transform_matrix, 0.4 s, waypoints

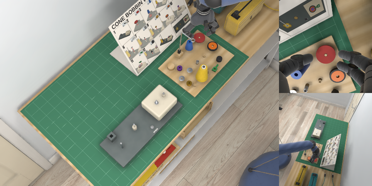R 842 103 895, 1 0 -100, -28 -96 0, 58, tips 0 -41 167, 15 39 168, -15 39 168. Base. Camera 115 833 2366, 39 -19 -90, -55 -83 -6
matrix: 0.960 -0.279 0.006 0.842 -0.279 -0.960 -0.004 0.103 0.007 0.002 -1.000 0.895; gripper: 0.058; thumb: 0.000 -0.041 0.167; index: 0.015 0.039 0.168; middle: -0.015 0.039 0.168
base: 0.000 0.000 0.000

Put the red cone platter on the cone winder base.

matrix: 0.960 -0.279 0.006 0.841 -0.279 -0.960 -0.004 0.103 0.006 0.002 -1.000 0.861; index: 0.015 0.040 0.168; middle: -0.015 0.040 0.168
